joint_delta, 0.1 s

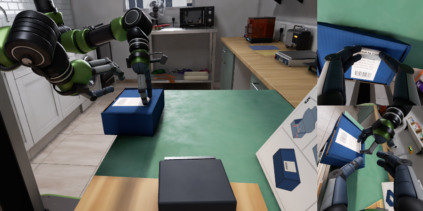R joints 0 -10 114 40 -103 -35, 452 -33 181, 43 84 -33, 57 3 82, 30, tips 0 -24 145, 12 23 147, -12 23 147. L joints -8 3 102 37 -87 111, 501 95 92, 7 0 -100, 17 -98 1, 40, tips 0 29 146, 12 -28 146, -12 -28 146. Torso joints 699. Base. Camera 700 -577 351, -21 90 -38, 98 21 -5

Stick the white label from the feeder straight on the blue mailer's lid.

R500502498500500500501t500500501i500500500m500500500 L503508473501512487501t500500500i500499500m500501500 B500500500
